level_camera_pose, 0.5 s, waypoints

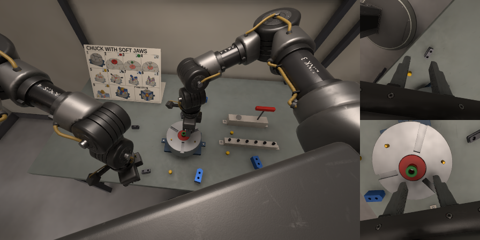R 39 566 340, -1 100 0, 12 0 99, 48. L -161 538 142, 0 100 0, -42 0 91, 36. Base. Head -17 56. Camera 1510, 0 82 57, 100 0 0
R510642335499600500512500599048 L460634285500600500458500591036 B500500500 E500500

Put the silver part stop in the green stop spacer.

R536643346500600500590500544048 L460634286499600500458500591036 B500500499 E504500
